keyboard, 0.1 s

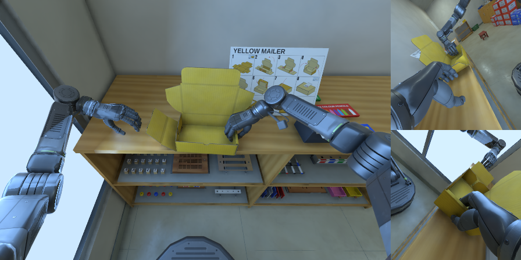R 165 543 429, -8 100 0, -99 -8 -13, 3, tips 17 42 122, 22 61 125, 5 58 124, -11 56 120, -28 58 109. L -256 490 426, 38 92 -1, -92 38 0, 55, tips 15 -12 124, 21 -81 125, 4 -82 125, -13 -82 122, -28 -83 109. Base. Head 0 47. Camera 570, 0 75 66, 100 0 0

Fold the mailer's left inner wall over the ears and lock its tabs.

R> x3 L> d3 f2 w2 k1 q1 l1 x4 thumb 0 -4 0 index 0 2 0
